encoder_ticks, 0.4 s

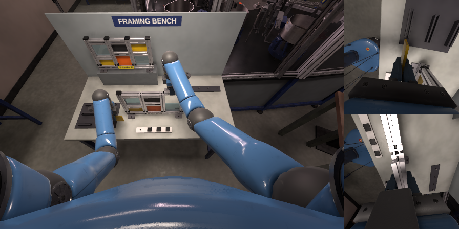R joints -22 46 59 -3 -105 -70, 640 -7 255, 0 -5 -100, 100 1 0, 29. L joints 17 20 78 -3 -97 -107, 535 367 117, 0 5 -100, 100 0 0, 8. Torso joints 845. Base. Camera 98 -1 909, 50 0 -86, -1 -100 0
1803,2566,2716,2015,849,1256,29,2242,2272,2934,2014,946,826,8,845,0,0,2048

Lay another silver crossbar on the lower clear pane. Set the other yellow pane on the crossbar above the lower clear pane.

1813,2555,2719,2040,866,1253,18,2242,2272,2935,2014,946,826,0,845,0,0,2048
